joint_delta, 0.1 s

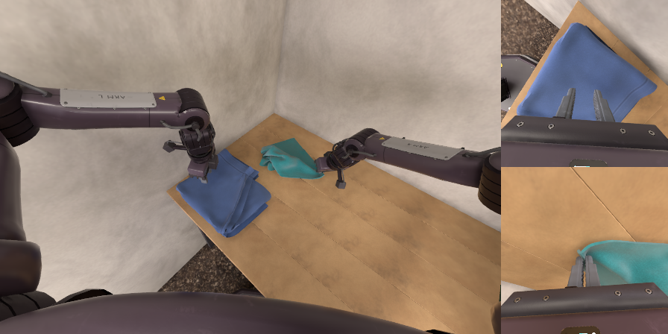R joints 85 36 -119 70 -38 -4 116, 649 -240 807, 39 8 -92, -20 98 0, 4. L joints 103 38 -117 101 -71 -2 58, 500 195 917, 11 9 -99, 99 -9 10, 30. Torso joints 748. Base. Head 6 52. Camera 132 7 1452, 61 6 -79, 10 -100 0

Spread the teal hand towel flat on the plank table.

R506553502568486477506496 B500500500 E501500
